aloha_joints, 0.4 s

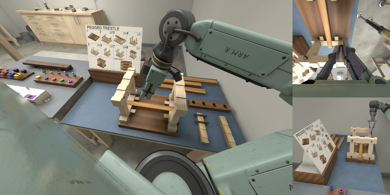R joints 51 115 -57 127 -42 82 155, 469 189 275, -11 28 -96, -93 -36 0, 11. Torso joints 607. Base. Head 31 49. Camera 222 41 574, 56 34 -75, 52 -85 0
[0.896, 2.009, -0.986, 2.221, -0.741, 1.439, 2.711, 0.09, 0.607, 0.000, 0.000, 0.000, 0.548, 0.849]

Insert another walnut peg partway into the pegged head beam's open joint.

[0.831, 2.003, -1.075, 2.293, -0.819, 1.325, 2.779, 0.00, 0.608, 0.000, 0.000, 0.000, 0.547, 0.849]
